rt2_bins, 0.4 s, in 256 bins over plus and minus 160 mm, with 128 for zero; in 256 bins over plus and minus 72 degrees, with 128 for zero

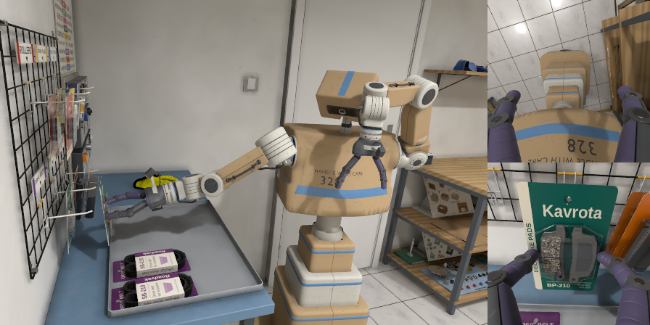R 307 -778 166, 21 -96 -21, -98 -22 0, 78, tips 0 -48 146, 0 46 147. L 281 -42 238, 0 0 -100, 0 -100 0, 126, tips 0 75 146, 0 -74 147. Base. Camera 1189 -555 566, -95 15 -28, 13 99 7

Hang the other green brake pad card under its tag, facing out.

0 129 118 128 129 127 128 127 128 128 128 128 128 128 128 128 128 128 128 128 0 128 128 128 128 128 128 128 128 128
